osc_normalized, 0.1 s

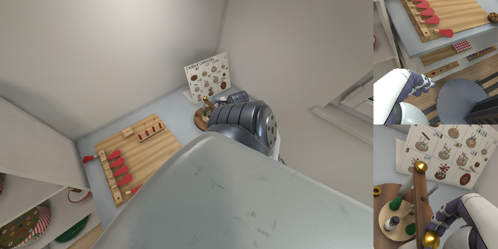R 181 -609 934, 0 0 -100, 55 -84 0, 22, tips 15 28 124, 23 65 125, 6 65 125, -10 40 59, -21 40 54. L 151 332 1006, -57 -36 -74, -79 49 37, 96, tips 15 12 123, 21 -106 124, 4 -106 125, -13 -107 122, -28 -104 102. Base. Head -58 55. Camera 88 -62 1521, 30 -49 -82, -85 -53 0

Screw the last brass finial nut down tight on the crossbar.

[0.000, 0.000, 0.000, -0.005, -0.001, -0.318, 0.85, 0.000, 0.000, 0.000, 0.000, 0.000, 0.000, 0.000, 0.000, 0.000, 0.000, 0.000, 0.000, -0.003, 0.006, -0.007, 0.000, 0.000, 0.000, 0.000, 0.000, 0.000, -1.00, 0.000, 0.000, 0.000, 0.000, 0.000, 0.000, 0.000, 0.000, 0.000, 0.000, 0.000, 0.000, 0.000, 0.000, 0.000, 0.000, 0.000, 0.000, 0.000, 0.000]
